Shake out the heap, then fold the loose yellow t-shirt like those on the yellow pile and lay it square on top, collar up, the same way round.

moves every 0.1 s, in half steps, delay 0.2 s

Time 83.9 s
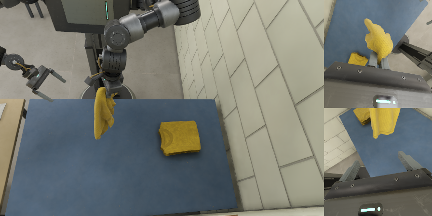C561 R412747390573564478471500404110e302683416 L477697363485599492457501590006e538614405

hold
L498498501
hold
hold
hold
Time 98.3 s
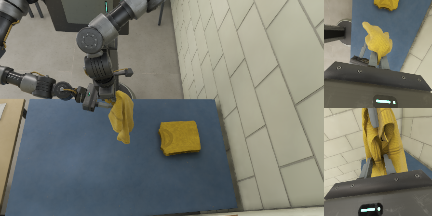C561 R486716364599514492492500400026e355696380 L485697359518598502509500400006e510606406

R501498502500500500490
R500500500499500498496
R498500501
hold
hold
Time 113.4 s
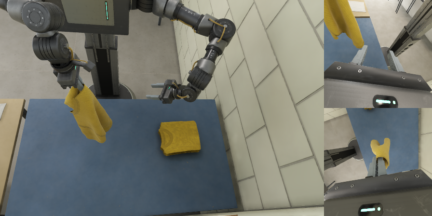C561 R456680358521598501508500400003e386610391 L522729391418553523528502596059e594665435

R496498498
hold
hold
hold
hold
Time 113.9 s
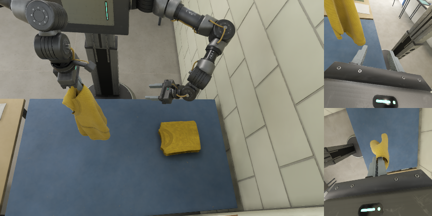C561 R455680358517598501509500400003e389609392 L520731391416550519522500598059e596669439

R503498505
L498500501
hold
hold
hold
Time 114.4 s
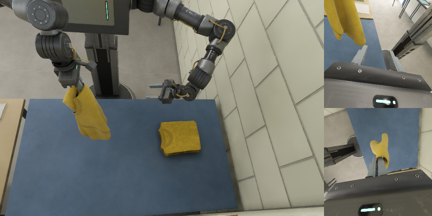C561 R456680359517598501509500400003e389609392 L520731392416550519522500597059e596669439

hold
hold
hold
hold
hold
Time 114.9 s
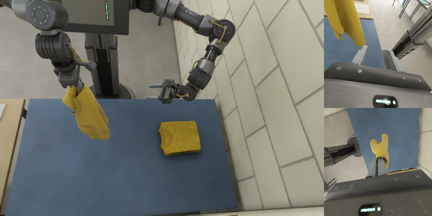C561 R456680359517598501509500400003e389609392 L520731392416550519522500597059e596669439

hold
hold
hold
hold
hold
hold
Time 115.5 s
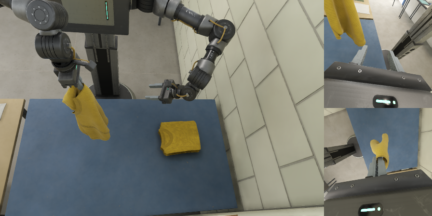C561 R456680359517598501509500400003e389609392 L520731392416550519522500597059e596669439

hold
hold
hold
hold
R500500500500484500500 L497502499501498502500
R500500500500470500500 L496504498499496503500
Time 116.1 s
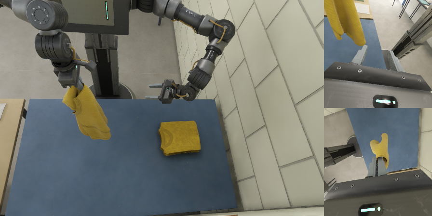C561 R456680359517598501509500400003e389609392 L520731392416550519522500597059e596669439

R498500501498462501500e512488511 L496506498499494503500
R498498501498462501500 L496506501499494503500
R499498503498460501500 L494506499499494503500
R498498501500460500500 L493506497499494503500
R498500501500462500500 L493506497502494503500
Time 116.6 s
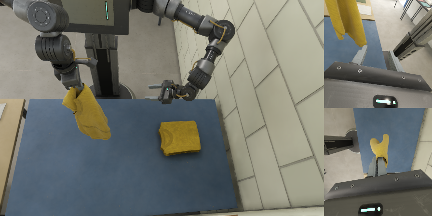C561 R456680359516599505532500405003e391607394 L520732391414549516519501598059e596671440

R497500499500462500500 L493506497502494503500
R499500498498462501500 L493506497499494503500
R498500501498462501500 L493506497499494503500
R499498503498462501500 L493504497499494503500
R498498501500460500500 L493504497499494503500
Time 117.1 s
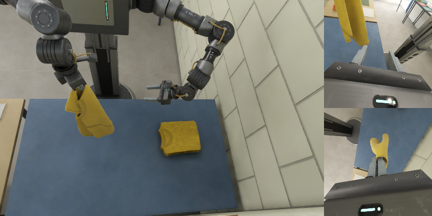C561 R455680359514599509560499420003e396606396 L518734390412547513514500599059e597673442

R497500499500460500500 L493506497499494503500
R497500499500462500500 L492506496499494503500
R497500499498462501500 L491506497501494502500
R497498499498462501500 L492506498501496502500
R498500501498462501500 L493506497499496503500
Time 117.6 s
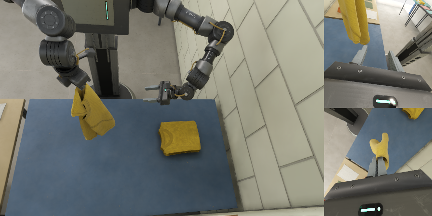C561 R455680359509599513585499448003e401604399 L516735389411544507509501600059e597675443

R498500501500462500500 L492506496501494504500
R499500498500460500500 L492506496501494504500
R499498498500460500500 L491506494499494503500
R497498499497462499500 L491506497499494503500
R497500499497462499500 L491506497499494503500
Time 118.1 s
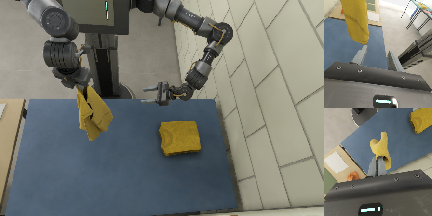C561 R455680359503599514598500480003e406603402 L514737389409542504504500600059e597677444

R497500499498462501500 L491506497499494503500
R497498499500462500500 L491506497499494503500
R499498498500462500500 L492506496501494502500
R499500498500462500500 L491506494501494502500
R499500498499462498500 L491506494499494503500
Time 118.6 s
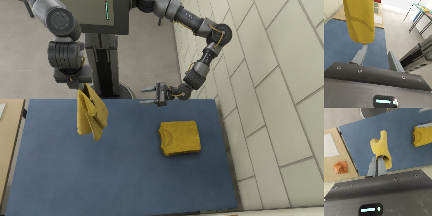C561 R454680358499599514599500511003e410602405 L512739388408540499500501600059e597680445

R497500499499462498500e507502503 L489506495499494503500
R497498499499460498500 L491506497499494503500
R500500500499460498500 L489506495501496504500e498504497
R499498498499462498500e508502502 L492506496501496504500
R499500498500462500500 L491506494499496503497
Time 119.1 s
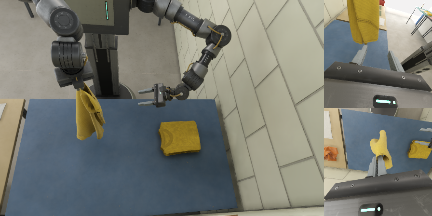C561 R454680358495599512588499547003e413601406 L510740386408538494494500600059e597682445

R499500498500462500500 L489506495499494503500
R499498498499462498500e506500501 L488506493498494504500
R499498498499460498500 L488506493498494504500
R499500498499460498500 L488506493499496503500
R499500498500462500500e502500503 L488506493499496503500
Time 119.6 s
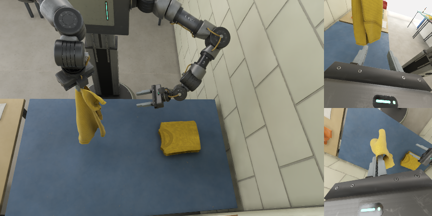C561 R454680357492599509568499574003e415601408 L507742385407535490490500599056e597684445

R499500498499462498500 L488506493499494503500
R499500498499462498500e498502497 L487506492499494503497
R499498498499462498500 L485506493501496504500
R500500500500460500500e499502498 L485506493501496504500
R499500498500460500500 L487506492498494504500
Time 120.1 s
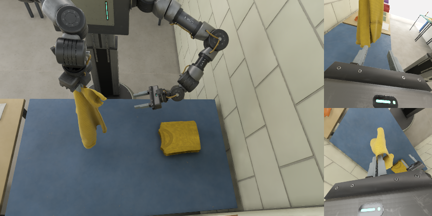C561 R454680357491599505542499591003e415601408 L505743383406532486486501599056e596686444

R499500498500460500500e495502496 L488506493498494504500
R499498498499462498500 L488506493499494503500
R499498498499462498500e492500496 L487506492499494503500
R499500498499462498500 L484506491499496503497
R501500497499460498500e492502496 L484506491499496503500
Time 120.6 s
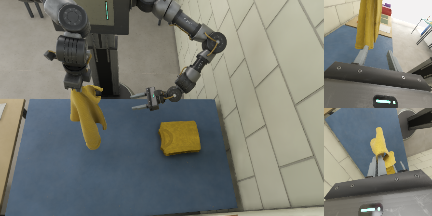C561 R454680356491600501505499600003e414601407 L501745381406529482481501598053e595690443

R499498498500464500500 L487506492499496503500
R500498500500476500500 L492504496499496503500
hold
hold
hold
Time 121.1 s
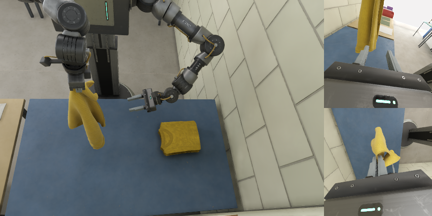C561 R454680356491600498475500597003e413601407 L498747379406526478477500597050e593693442

L500500500
hold
hold
R500500500
hold
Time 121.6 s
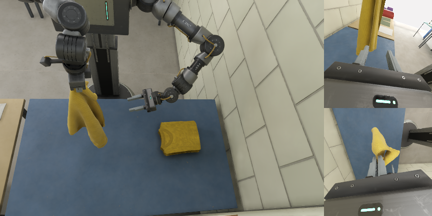C561 R454680356492600498474500597003e413601407 L498747379406526478477500597050e593693442

hold
hold
hold
R497500499 L497500499
R496500498
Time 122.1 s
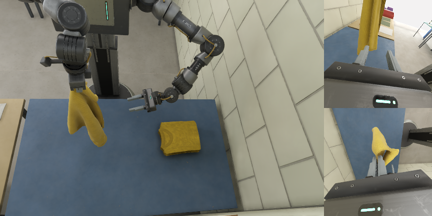C561 R454680356492600498474500597003e413601407 L498747379406526478477500597050e593693442

hold
hold
hold
hold
hold
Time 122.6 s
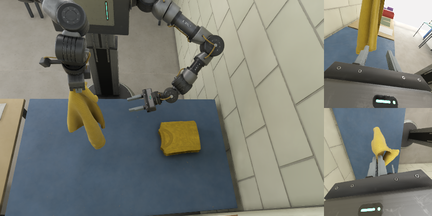C561 R454680355492600498474500597003e413601407 L498747379406526478477500597050e593693442

hold
hold
hold
hold
hold
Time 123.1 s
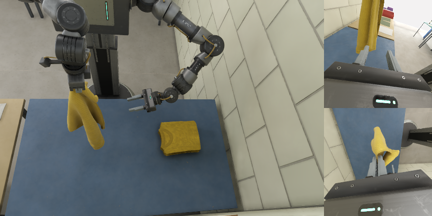C561 R454680355492600498474500597003e413601407 L498747379406526478477500597050e593693442

hold
hold
hold
hold
hold
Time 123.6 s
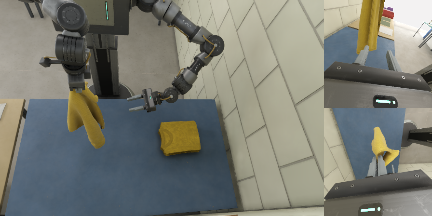C561 R454680355492600498474500597003e413601407 L498747379406526478477500597050e593693442

hold
hold
hold
hold
hold
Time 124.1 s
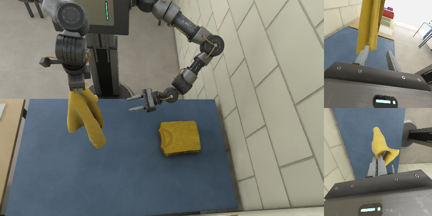C561 R454680355492600498474500597003e413601407 L498747379406526478477500597050e593693442

hold
hold
R498498501500502500500 L499498498
R498498501500510500500 L491494494
R499500503500520500500 L482488488499502503497
R500500500500528500500 L477486487
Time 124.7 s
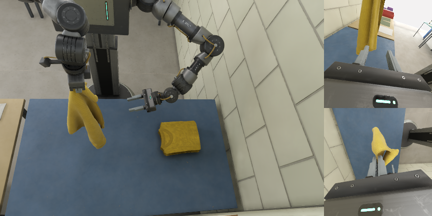C561 R454680355492600498474500597003e413601407 L498747379406526478477500597050e593693442

R500500500500530500500 L478488486499502503497
R500500500500528500500 L478488486499500503500
R499500503500528500500 L478486486499500506500
R498498501500528500500 L478486486
R498498501500528500500 L478486486499502503497
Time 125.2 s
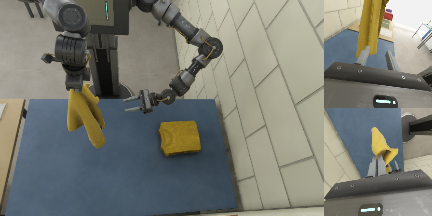C561 R454680356491600500496500600003e413602406 L493744376405524479478500598046e591694438

R498500501500528500500 L477486487499502503500
R500500500500528500500 L477486487499502503500
R500500500500528500500 L478488486498502504500e489500481
R501500502500528500500 L478486486498502504497
R499500503500528500500 L479486487
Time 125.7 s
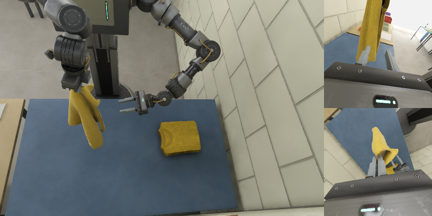C561 R454680356492600502521500598003e413604404 L487740372404521480479500598043e588695434

R498498501500526500500 L479486487499500503500
R498498501500516500500 L485492493
R498498501500506500500
hold
R501500502
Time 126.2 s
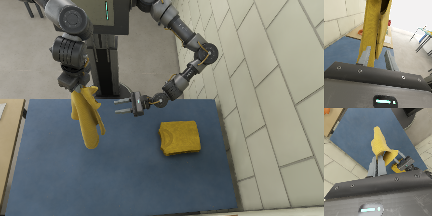C561 R454680356492600504541500591003e414605403 L482737369404518481481500598040e586696430

L500500500
hold
hold
hold
hold
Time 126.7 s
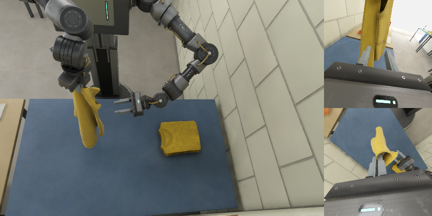C561 R454680356492600504542500591003e414605403 L482737369404518481480500598040e585696430

hold
hold
hold
hold
hold
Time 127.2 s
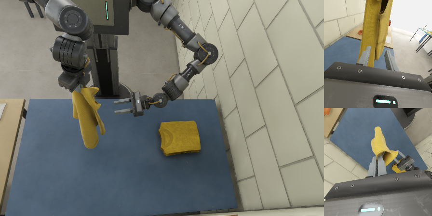C561 R454680356492600504542500591003e414605403 L482737369404518481480500598040e585696430

hold
hold
hold
hold
hold
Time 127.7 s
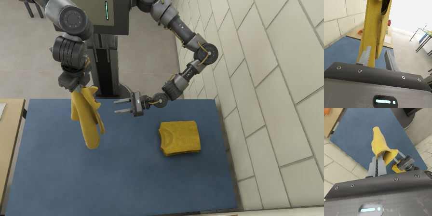C561 R454680356492600504542500591003e414605403 L482737369404518481480500598040e585696430

hold
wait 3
L489504498501512502497
L478510493501522502500
L470514489501528502500
L470516489500528500500
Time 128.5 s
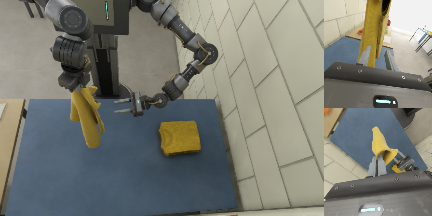C561 R454680356492600504542500591003e414605403 L482738369403518483483500599040e585696429

L470514491500528500500
L471514493499528503496
L473514492499528503500
L473514492501528502500
L473512492500528500500
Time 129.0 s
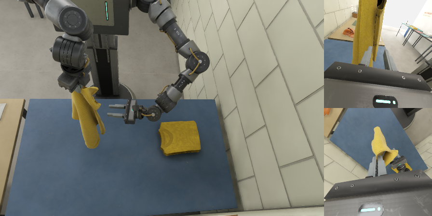C561 R454680356492600504542500591003e414605403 L474741366402516507508500600033e573697415

L473514492500528500497
L474514491500528500500
L476514493500526500500
L485508496500516500500
hold
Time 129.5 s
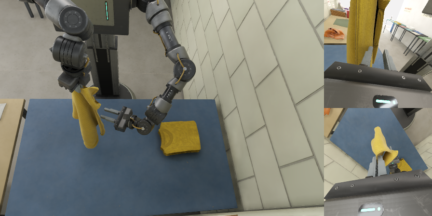C561 R454680356492600504542500591003e414605403 L468745364406515532532500595030e556696402

hold
L501500502
hold
hold
hold
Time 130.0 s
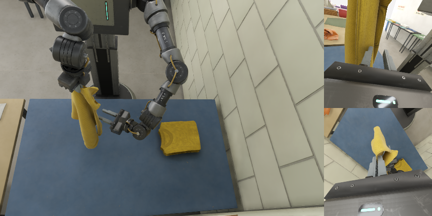C561 R454680356492600504542500591003e414605403 L466746364409515538539500592030e550696398

hold
hold
hold
hold
hold
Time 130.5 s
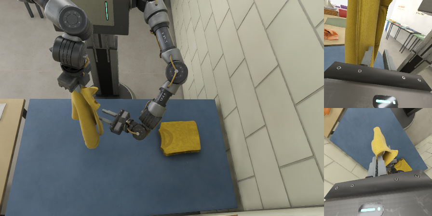C561 R454680356492600504542500591003e414605403 L466746364409515538539500592030e550696398

hold
L491500504
L483502507
L478502510
L478502510
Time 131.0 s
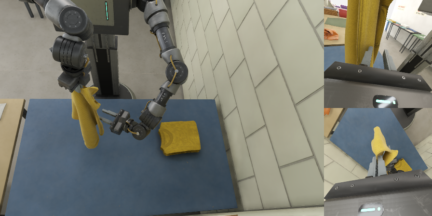C561 R454680356492600504542500591003e414605403 L465746364409515538539500592030e550696398

L478502510
L480504509
L480504509
L480502509
L477502509
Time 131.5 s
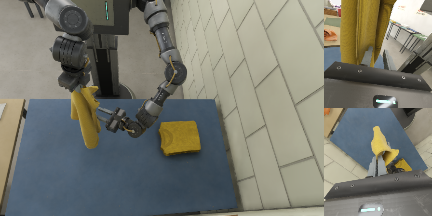C561 R454680356492600504542500591003e414605403 L460747366409515538539500592030e549698398

L480502509
L487502506
hold
hold
L500500500
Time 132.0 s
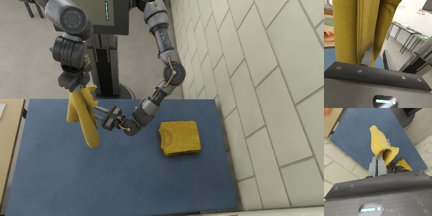C561 R454680356492600504542500591003e414605403 L455748368409515538539500592030e547699398

hold
hold
hold
hold
hold
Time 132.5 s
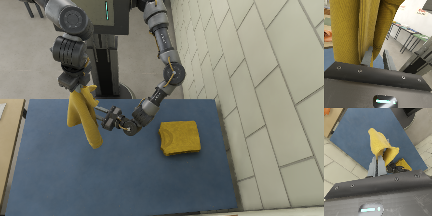C561 R454680356492600504542500591003e414605403 L455748368409515538539500592030e547699398

hold
hold
hold
hold
hold
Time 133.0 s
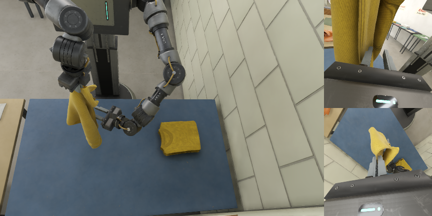C561 R454680356492600504542500591003e414605403 L455748368409515538539500592030e547699398

L497504502
L496510505
L495512506
L495512506
L495510506
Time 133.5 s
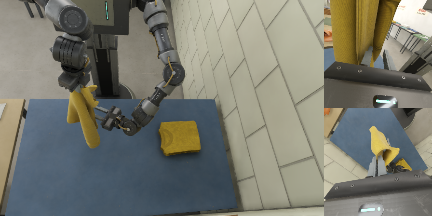C561 R454680356492600504542500591003e414605403 L455749369409515538539500592030e547699398

L495512506
L495512506
L493512505
L493510505
L495510506
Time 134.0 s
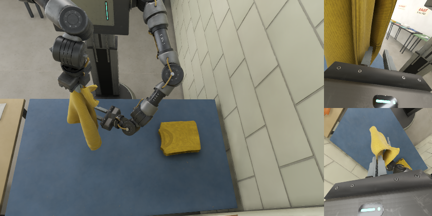C561 R454680356492600504542500591003e414605403 L454751370409515538539500592030e546701398

L498508504
hold
L500500500
hold
hold
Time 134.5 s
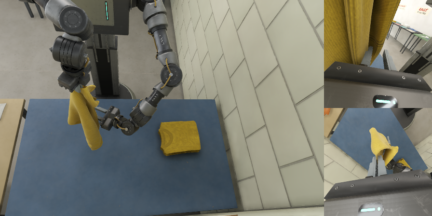C561 R454680356492600504542500591003e414605403 L453754371409515538539500592030e545703398

hold
hold
hold
hold
hold
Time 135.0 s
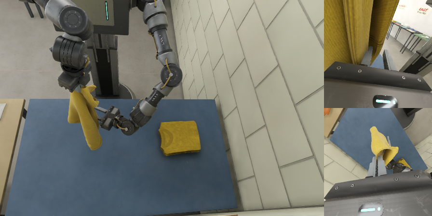C561 R454680356492600504542500591003e414605403 L453754371409515538539500592030e545703398

hold
hold
L496494501500500500497
L493490500500500500496
L493490497
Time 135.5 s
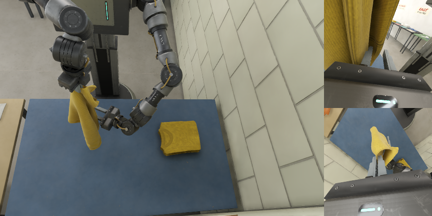C561 R454680356492600504542500591003e414605403 L453754371409515538539500592030e545703398

L494492499
hold
hold
hold
L500500500500500500491
